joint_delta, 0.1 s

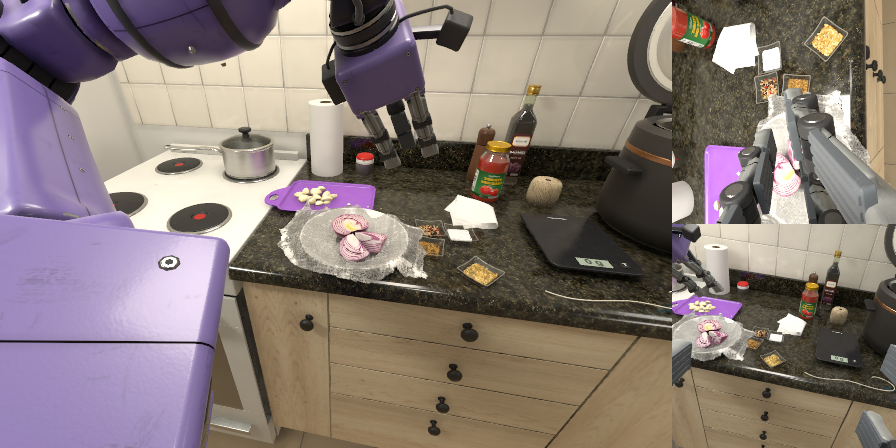R joints 79 74 20 144 98 -74 -136, 413 -69 391, 57 77 -29, 78 -62 -10, 128. L joints 110 124 -48 130 -82 79 2, 490 365 279, 58 10 -81, -48 -76 -44, 15. Torso joints 378. Camera 169 74 413, 47 70 -54, 83 -56 0

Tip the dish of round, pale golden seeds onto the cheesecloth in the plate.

R499499500500500500499500 L462456478515454466462500
